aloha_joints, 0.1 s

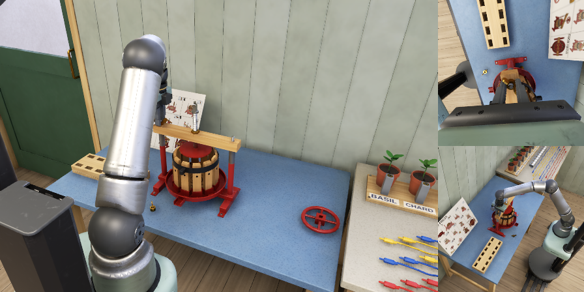R joints -10 33 20 82 -12 67 -56, 569 230 289, 0 0 -100, 100 -4 0, 19. Torso joints 504. Base. Camera -347 -399 832, 79 34 -51, 40 -92 2
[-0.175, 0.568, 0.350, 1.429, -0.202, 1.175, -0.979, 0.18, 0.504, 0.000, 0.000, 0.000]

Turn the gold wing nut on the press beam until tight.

[-0.238, 0.562, 0.257, 1.423, -0.150, 1.180, -0.589, 0.00, 0.504, 0.000, 0.000, 0.000]
